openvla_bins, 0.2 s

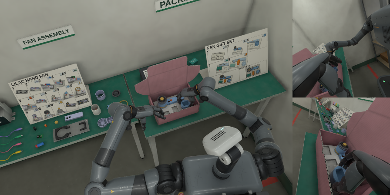R 239 35 1399, 3 64 77, -90 -32 30, 48, tips 17 12 124, 26 76 125, 6 77 125, -13 42 57. L 36 127 1166, 38 59 71, -84 55 0, 96, tips 17 13 122, 29 -106 123, 6 -107 125, -18 -107 121. Base. Camera 2004, -10 -57 -81

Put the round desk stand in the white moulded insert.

129 129 129 130 130 130 90 128 128 128 128 128 128 128 128 128 128 128 128 128 128 128 128 128 128 255 128 128 128 128 128 128 128 128 128 128 128 128 128 128 128
